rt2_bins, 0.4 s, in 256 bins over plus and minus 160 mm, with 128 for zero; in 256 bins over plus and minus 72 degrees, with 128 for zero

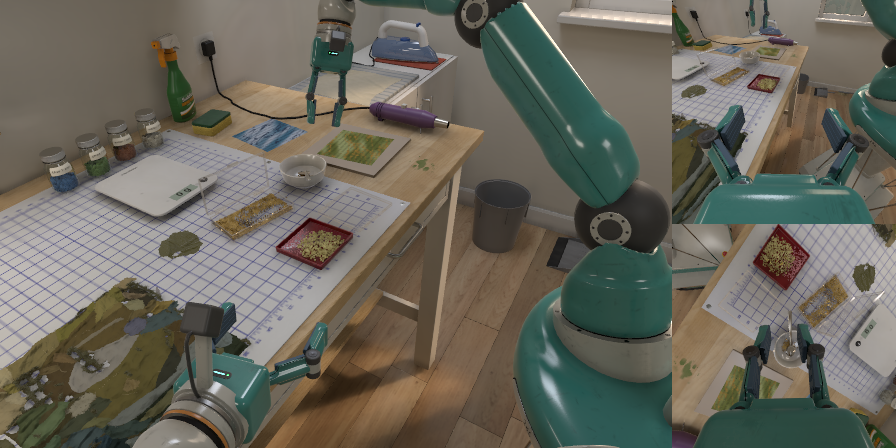R 391 -577 172, 24 38 -89, 97 -12 21, 34. L 531 -131 143, -49 -85 -18, -87 50 0, 96. Camera 523 221 527, -14 -79 -60, -98 21 -4

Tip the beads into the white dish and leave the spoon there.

1 128 128 128 128 128 128 164 128 128 128 128 128 128 1
